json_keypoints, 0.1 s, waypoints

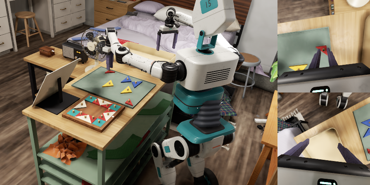R 544 -70 961, 0 0 -100, 0 100 0, 128. L 621 340 829, 0 0 -100, 58 -81 0, 27. Base. Camera -965 1003 1687, 74 -43 -52, -46 -89 8
{"right": {"points": [543.9, -70.0, 1081.5, 544.0, -144.0, 961.5, 544.0, 4.0, 961.5]}, "left": {"points": [621.5, 340.3, 949.3, 634.9, 321.2, 829.3, 607.4, 359.5, 829.4]}, "base": [0.0, 0.0, 0.000]}

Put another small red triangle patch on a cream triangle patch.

{"right": {"points": [544.0, -69.1, 1081.2, 544.0, -143.1, 961.2, 544.1, 4.9, 961.2]}, "left": {"points": [621.0, 341.5, 930.8, 634.5, 322.0, 810.8, 607.4, 360.6, 810.8]}, "base": [0.1, 0.3, 0.000]}
